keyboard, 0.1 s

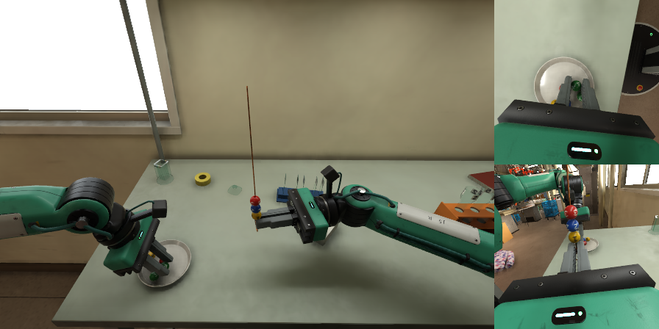R 29 371 329, -99 4 -17, -17 -4 99, 4. L -178 464 289, 40 92 6, -3 8 -100, 19. Base. Head 1 35. Camera 500, 0 57 82, 100 0 0

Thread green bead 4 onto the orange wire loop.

R> x4 L> r12 w1 k1 q1 x4
